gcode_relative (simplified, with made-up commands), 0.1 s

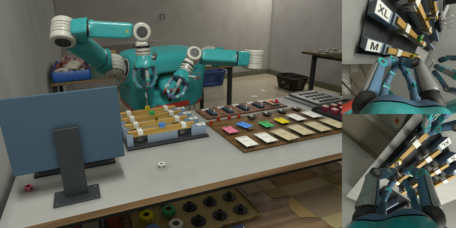R 325 -229 978, 0 0 -100, 98 -19 -1, 26, tips 0 -20 123, 20 0 123, 0 20 123, -20 0 123. L 328 -113 917, 21 -67 -71, 82 -27 50, 3, tips 0 8 122, 8 0 121, 0 -8 122, -8 0 122. Base. Camera 1358 -677 1241, -83 45 -33, 49 87 -4

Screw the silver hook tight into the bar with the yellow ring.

T1 G91 G1 X0.0 Y0.0 Z0.0 A0.2 B-0.3 C10.6 S26.2
T2 G91 G1 X0.0 Y0.0 Z0.0 A0.0 B0.0 C0.0 S0.0
